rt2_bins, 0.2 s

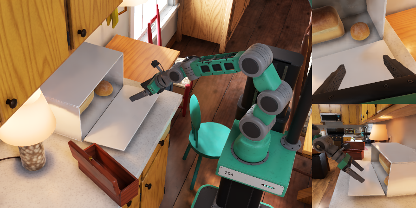R -30 -557 996, -5 -71 -70, -100 7 1, 99. Camera 1434 54 2331, -71 -25 -66, -38 93 5

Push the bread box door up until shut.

0 130 166 126 128 128 133 25
